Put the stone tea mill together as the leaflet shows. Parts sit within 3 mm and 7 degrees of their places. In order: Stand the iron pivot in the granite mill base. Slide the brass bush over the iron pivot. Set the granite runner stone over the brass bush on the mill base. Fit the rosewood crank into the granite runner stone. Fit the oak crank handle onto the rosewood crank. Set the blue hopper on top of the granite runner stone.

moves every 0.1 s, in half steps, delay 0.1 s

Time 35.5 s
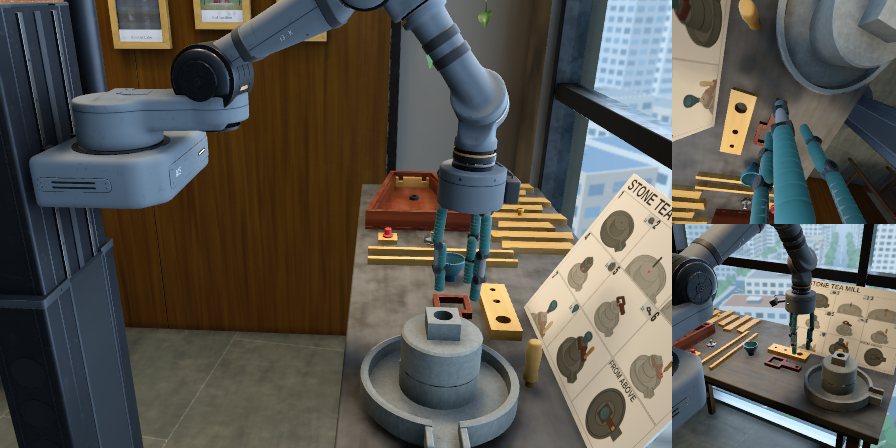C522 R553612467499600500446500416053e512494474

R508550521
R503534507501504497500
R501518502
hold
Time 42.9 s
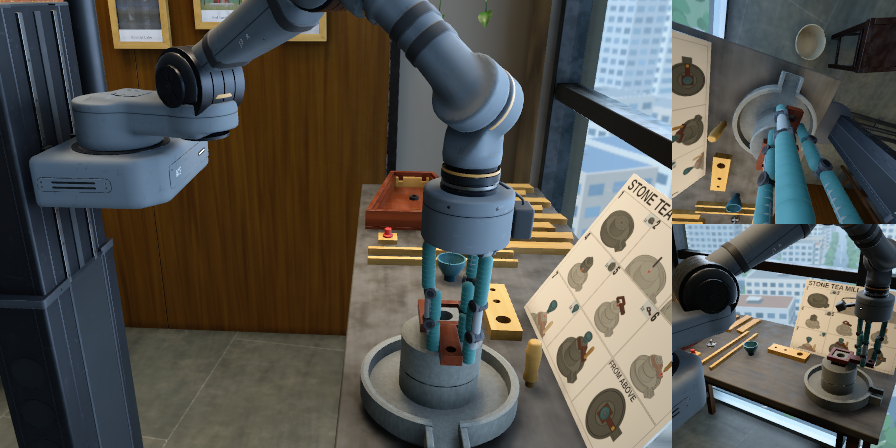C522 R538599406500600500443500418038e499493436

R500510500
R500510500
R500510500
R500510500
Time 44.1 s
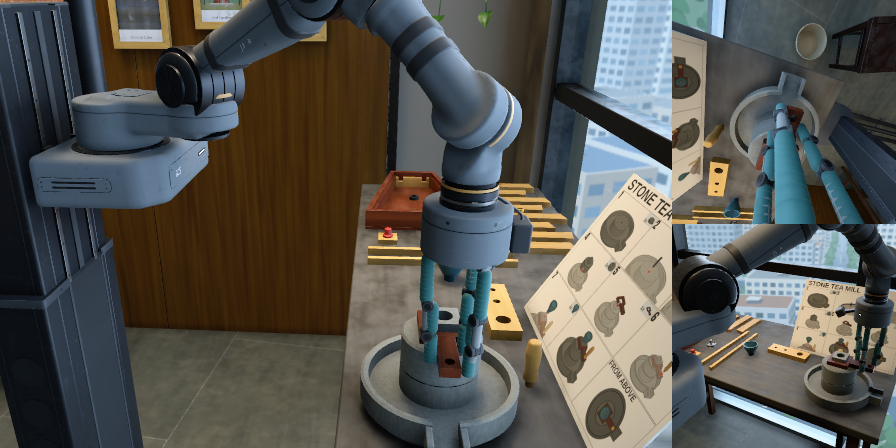C522 R538603406500600500443500418046e500495435

hold
hold
R500498500
R500494500
R500488500
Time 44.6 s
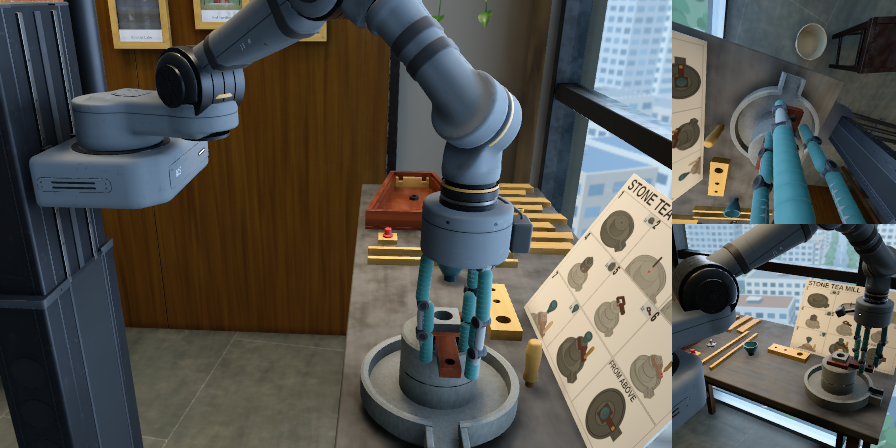C522 R538603406500600500443500418053e499495435

R500478500
R506466504500502500500
R521456516500508500500
R542456531500516500491
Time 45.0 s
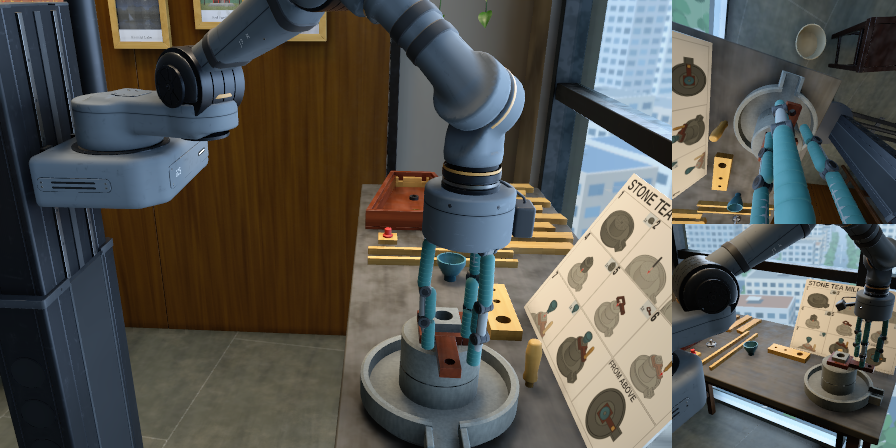C522 R539597407500600500442500419053e498493436

R566468550500522500500
R583486561499528498500
R590504564499530498500
R588520563501530497500
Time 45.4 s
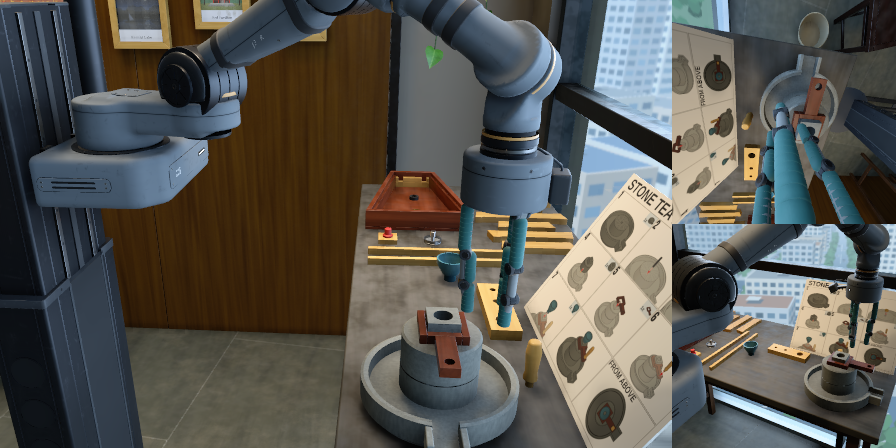C522 R554592418501600500428501430044e504494443

R582534559500528496500
R572546550499528496500
R555554537499528496500
R536552523499526496500
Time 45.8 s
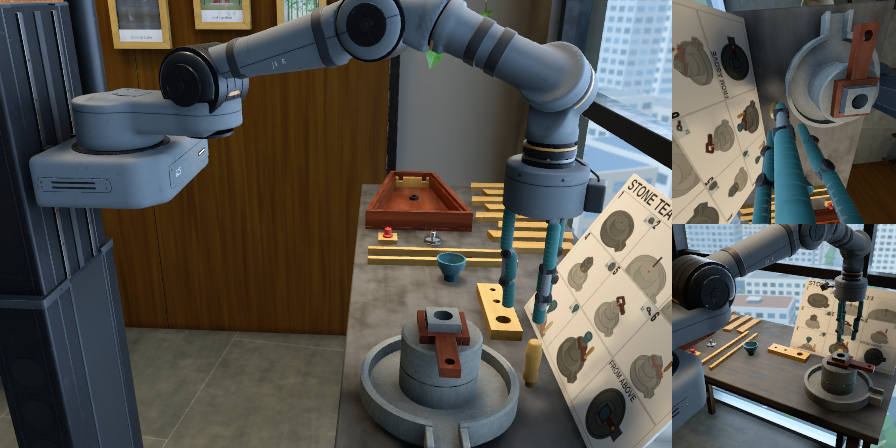C522 R570599430502600499415501447044e514508451

R518540508499520496500
R506524500500514496500
hold
hold
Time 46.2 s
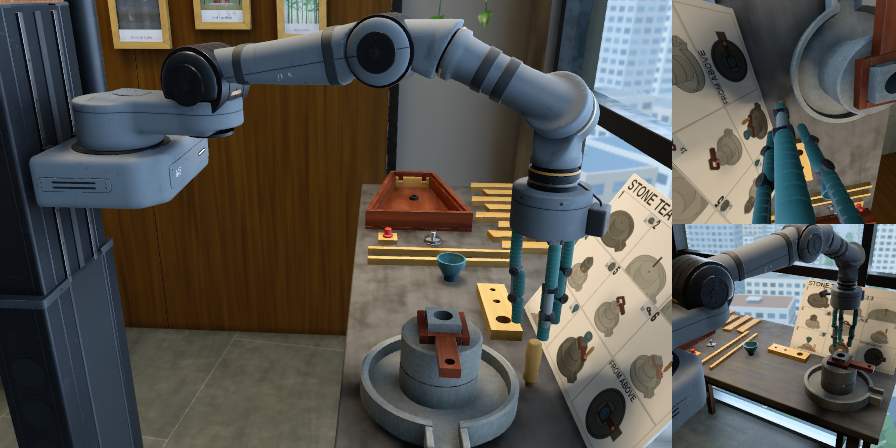C522 R573607432504600499409503459044e517516453

R502500499
hold
hold
R500510500499500503500
R499524503
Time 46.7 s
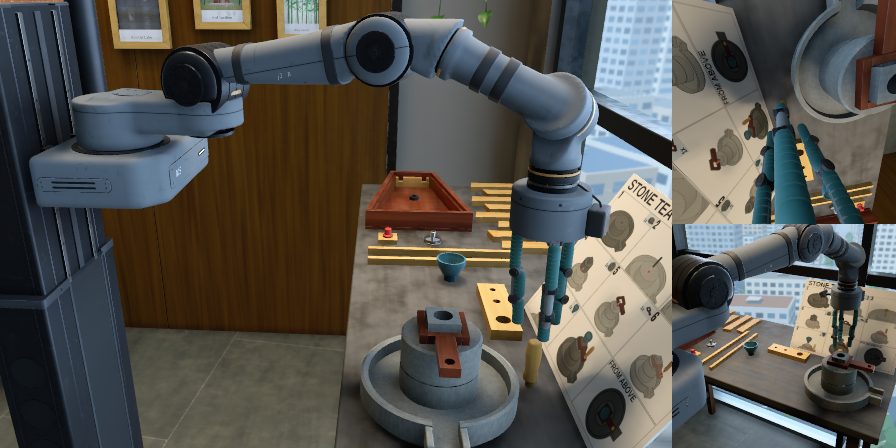C522 R573607432504600499409503459044e517518453

R501542502501500502500
R503552501
R502552499
R502542499
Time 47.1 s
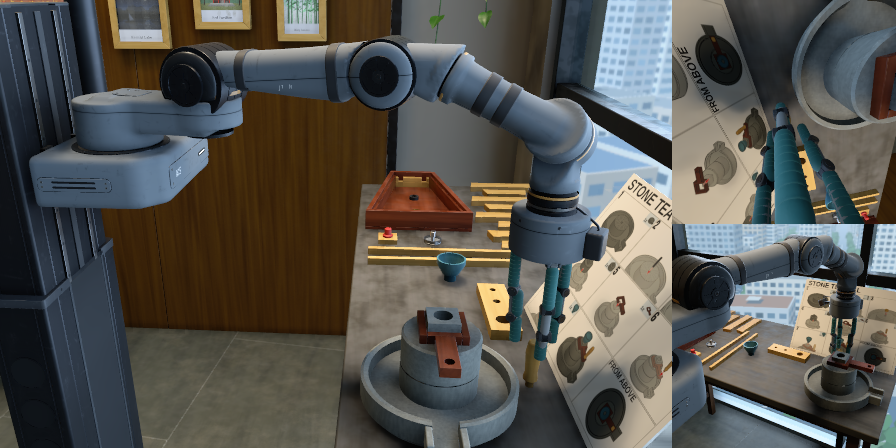C522 R573616433502600499409502459044e518524452

R502528499
R502516499
R502508499
hold
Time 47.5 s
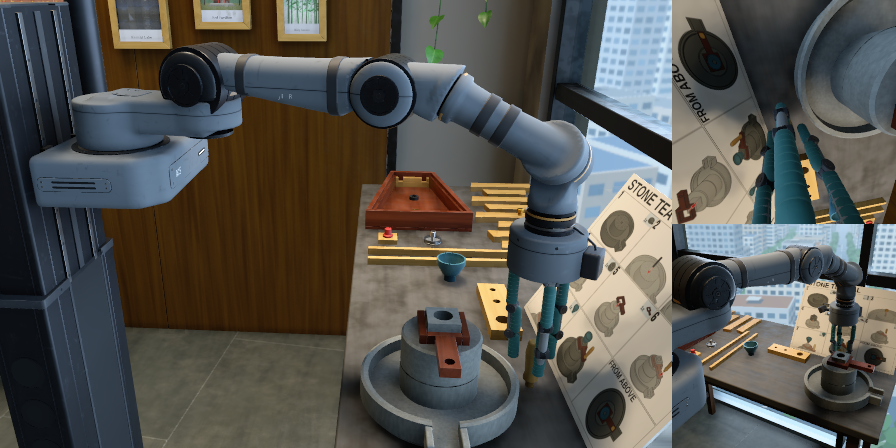C522 R573622433503600499409502459044e518530452

hold
R500500500500500500470
hold
hold
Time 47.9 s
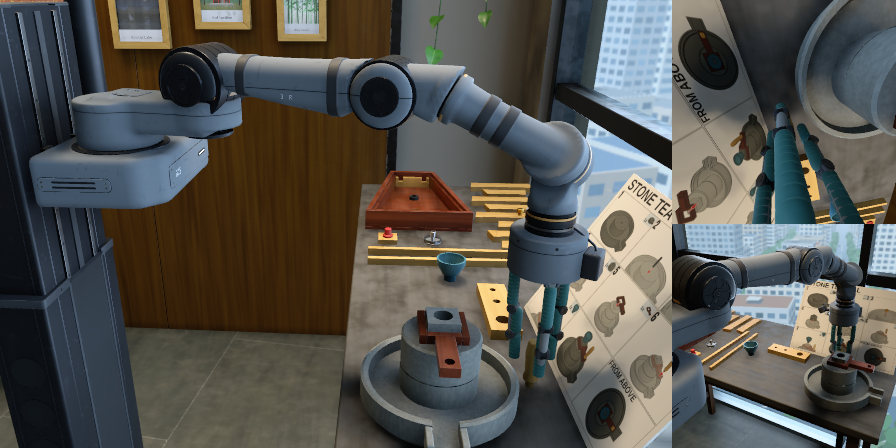C522 R574622433503600499409502459041e518530452

hold
hold
hold
hold
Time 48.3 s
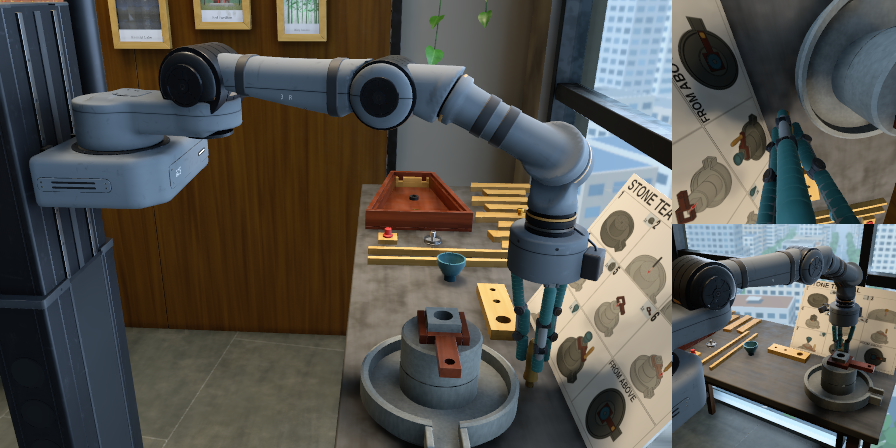C522 R574622433503600499409502459021e518530452

hold
hold
hold
R498488501
R497474499
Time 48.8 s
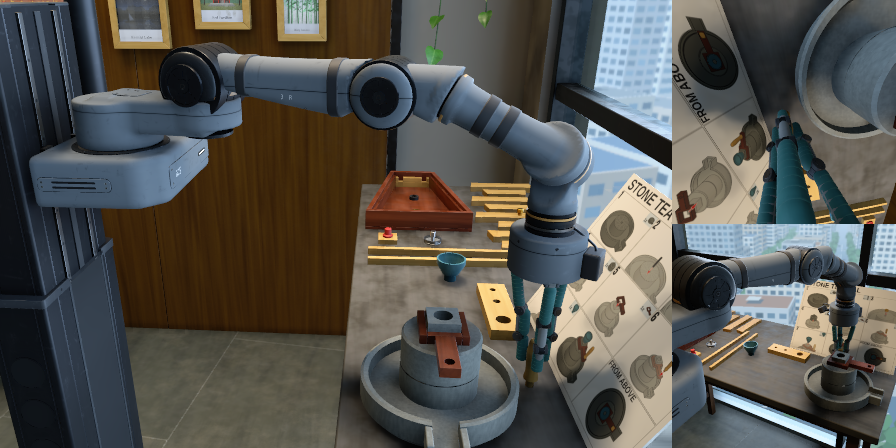C522 R574622433503600499409502459021e518530452

R497454499
R495440498
R488422492
R479410484502500499500
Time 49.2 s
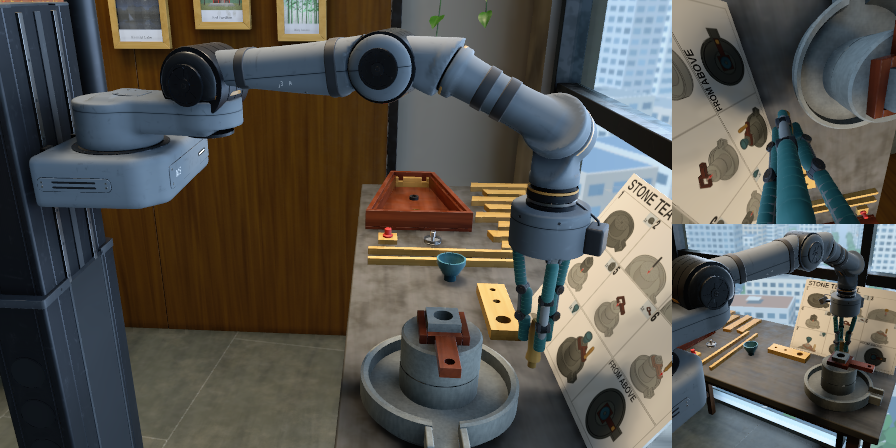C522 R573611432503600499409503459021e518521452

R467410474
R455418466
R443430457
R434442450503500501500
